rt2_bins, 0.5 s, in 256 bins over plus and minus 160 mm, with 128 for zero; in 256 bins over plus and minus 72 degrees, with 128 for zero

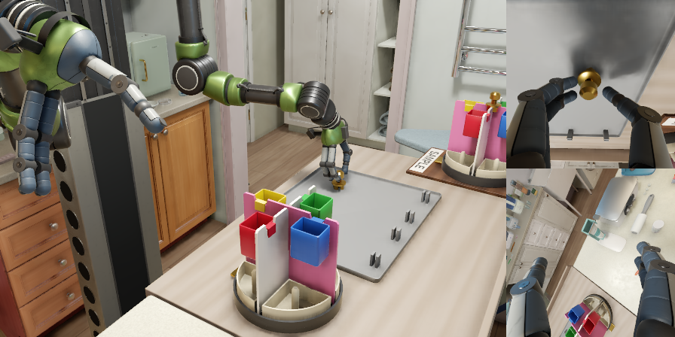R 631 -431 444, 65 -21 -73, -68 -59 -44, 126, tips 0 -75 146, 12 74 147, -12 74 147. L 451 390 51, 21 -1 -98, 2 100 0, 36, tips 0 26 144, 12 -27 146, -12 -27 146. Base. Camera 1049 -656 629, -60 68 -43, 76 65 -3

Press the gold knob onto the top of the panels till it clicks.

0 128 128 128 128 128 128 0 128 128 128 128 128 128 128 128 128 128 128 128 128 128 128 205 128 124 129 128 133 129 128 133 129 128 128 128
